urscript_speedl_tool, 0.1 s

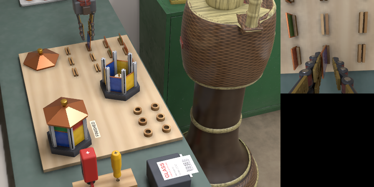R -235 1122 1725, 0 100 0, -95 0 -31, 22. Base. Camera 2111, 0 65 76, 100 0 0

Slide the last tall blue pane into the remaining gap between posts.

speedl(in_tool([0.006, 0.000, -0.008, 0.00, 0.00, 0.00]), a=5)
rq_move(255)
set_base([0.000, 0.000, 0.00])
